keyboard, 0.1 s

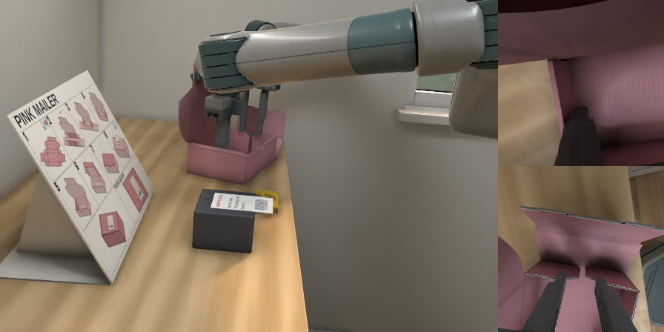R 37 395 1529, -2 100 0, 93 2 -37, 39. L -37 429 1331, 0 100 0, 37 0 93, 0. Base. Camera 475, 2 31 95, 100 -8 0

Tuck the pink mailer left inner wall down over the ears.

R> z2 L> d1 f5 w1
